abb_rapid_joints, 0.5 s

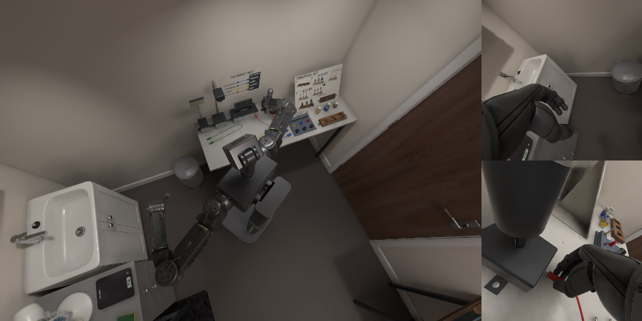R joints 70 81 -121 64 75 -47 127, 308 -704 865, 21 7 -97, -53 -83 -17, 6, tips 11 30 104, 20 48 105, 4 50 105, -8 36 47, -18 35 43. L joints 75 100 -82 135 65 -69 60, 364 384 1073, -18 -7 -98, -92 -33 19, 26, tips 13 -20 104, 20 -59 105, 5 -59 105, -9 -34 56, -18 -33 50. Torso joints 831. Base. Camera -112 264 2239, 24 -31 -92, -79 -62 1
T_ROB_R: MoveAbsJ [70.4,81.0,-121.2,63.9,75.5,-47.1,127.2], vmax, fine, tool0;
T_ROB_R: g_MoveTo 5.9;
T_ROB_R: Set_thumb [10.9,30.3,104.1];
T_ROB_R: Set_index [20.2,48.1,105.2];
T_ROB_R: Set_middle [4.2,49.6,104.6];
T_ROB_R: Set_ring [-8.2,36.1,47.1];
T_ROB_R: Set_little [-18.3,34.8,42.6];
T_ROB_L: MoveAbsJ [74.9,99.9,-82.0,134.6,64.6,-69.2,60.2], vmax, fine, tool0;
T_ROB_L: g_MoveTo 26.1;
T_ROB_L: Set_thumb [12.6,-20.1,104.1];
T_ROB_L: Set_index [20.1,-58.8,105.1];
T_ROB_L: Set_middle [5.1,-58.8,104.9];
T_ROB_L: Set_ring [-8.6,-33.9,55.5];
T_ROB_L: Set_little [-18.2,-32.5,50.2];
Set_torso [830.7];
Set_base [0.0,0.0,0.0];

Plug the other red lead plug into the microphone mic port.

T_ROB_R: MoveAbsJ [69.8,79.5,-121.0,61.5,77.2,-46.8,125.8], vmax, fine, tool0;
T_ROB_R: g_MoveTo 0.0;
T_ROB_R: Set_thumb [15.4,50.4,96.0];
T_ROB_R: Set_index [18.1,38.3,101.4];
T_ROB_R: Set_middle [4.2,39.8,99.6];
T_ROB_R: Set_ring [-8.2,35.8,47.3];
T_ROB_R: Set_little [-17.8,34.0,43.2];
T_ROB_L: MoveAbsJ [74.9,99.7,-82.0,134.5,64.6,-69.3,60.3], vmax, fine, tool0;
T_ROB_L: g_MoveTo 26.5;
T_ROB_L: Set_thumb [12.6,-19.5,104.2];
T_ROB_L: Set_index [20.1,-58.8,104.8];
T_ROB_L: Set_middle [5.0,-58.7,104.9];
T_ROB_L: Set_little [-18.0,-32.5,50.3];
